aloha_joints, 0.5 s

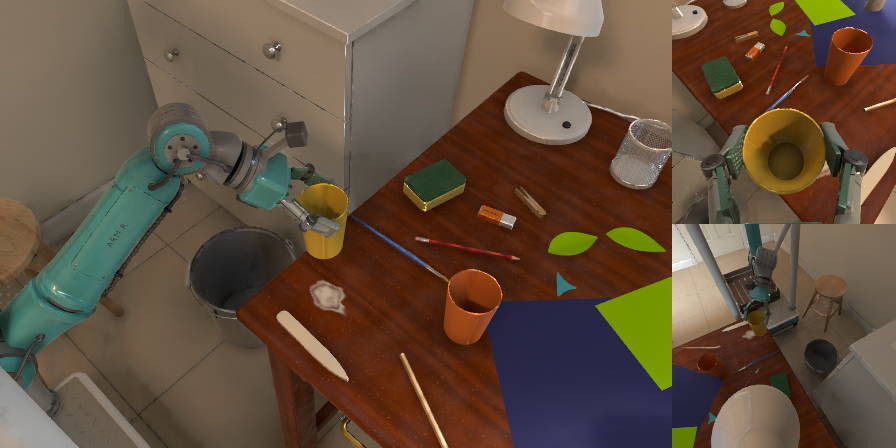R joints 13 -5 134 -25 -82 -156, 761 -202 892, 57 -55 -61, -70 -72 -1, 71. Camera 352 -590 1534, 47 43 -77, 68 -74 0
[0.223, -0.080, 2.346, -0.428, -1.437, -2.720, 0.73]

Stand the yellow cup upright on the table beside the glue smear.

[0.371, -0.080, 2.238, -0.441, -1.344, -2.674, 0.69]
